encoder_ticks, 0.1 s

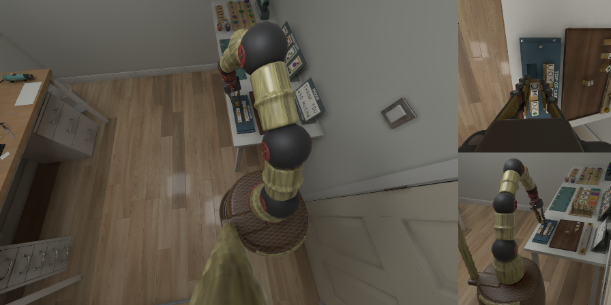R joints -3 30 25 82 -18 46 22, 660 -32 78, -2 -22 -97, -10 -97 23, 21. Torso joints 203. Base. Camera 34 179 869, 35 -9 -93, -25 -97 0
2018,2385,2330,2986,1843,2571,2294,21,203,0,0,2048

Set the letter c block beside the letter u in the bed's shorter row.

2015,2391,2323,2992,1844,2565,2303,12,203,0,0,2048
